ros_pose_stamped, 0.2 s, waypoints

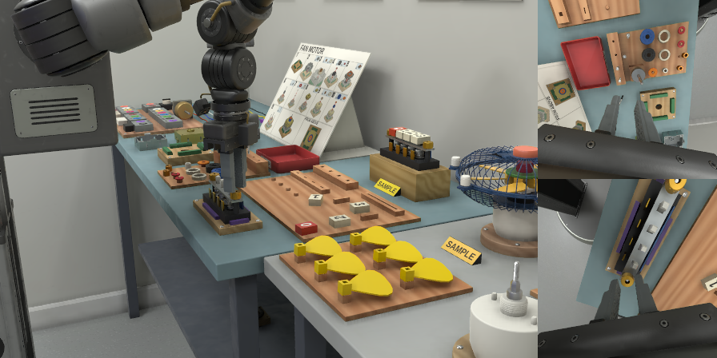R 337 -81 938, 0 0 -100, 76 65 0, 24. L 450 350 1074, 0 0 -100, -95 31 0, 24. Base. Camera 69 -1175 1274, 28 92 -28, 95 -30 -3
right_pose: {position: {x: 0.3371, y: -0.0811, z: 0.9380}, orientation: {x: 0.420, y: 0.908, z: 0.000, w: 0.001}}
right_gripper: {position: 0.0236}
left_pose: {position: {x: 0.4502, y: 0.3503, z: 1.0736}, orientation: {x: 0.588, y: -0.809, z: -0.002, w: 0.000}}
left_gripper: {position: 0.0237}
base: {forward: 0.0000, left: 0.0000, turn_left: 0.000}

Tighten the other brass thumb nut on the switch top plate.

right_pose: {position: {x: 0.3373, y: -0.0810, z: 0.9378}, orientation: {x: 0.171, y: 0.985, z: 0.000, w: 0.001}}
left_pose: {position: {x: 0.4504, y: 0.3501, z: 1.0735}, orientation: {x: 0.588, y: -0.809, z: -0.002, w: 0.000}}
